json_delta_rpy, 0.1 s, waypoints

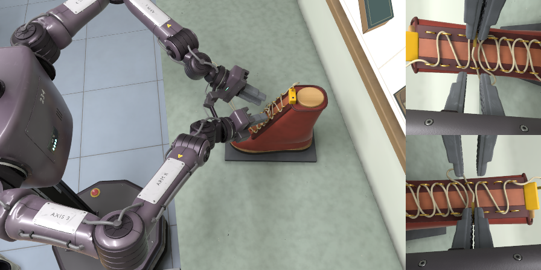R 680 78 208, 81 45 -38, 43 -1 90, 2. L 680 145 210, 84 -27 -48, -49 4 -87, 16. Base. Camera 565 -500 1103, -5 51 -86, 100 -3 -8

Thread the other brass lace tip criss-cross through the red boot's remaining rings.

{"right": {"position": {"x": -2.8, "y": -3.0, "z": 1.9}, "rotation": {"roll": -5.1, "pitch": -11.3, "yaw": 2.7}, "grip": 0.00}, "left": {"position": {"x": -0.3, "y": -13.3, "z": 3.4}, "rotation": {"roll": -3.0, "pitch": 0.1, "yaw": -5.3}}, "base": {"forward": 0.2, "left": -0.2, "turn_left": 0.0}}
